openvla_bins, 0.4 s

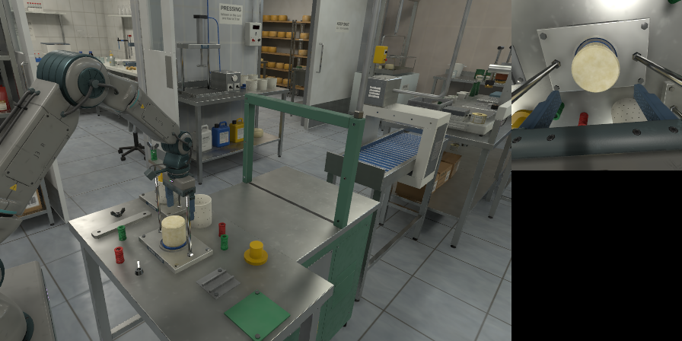R -238 122 1032, -5 92 40, -71 -31 64, 102. Base. Camera 663, 4 -92 -40

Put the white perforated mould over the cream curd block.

160 110 177 128 128 128 237 128 128 128
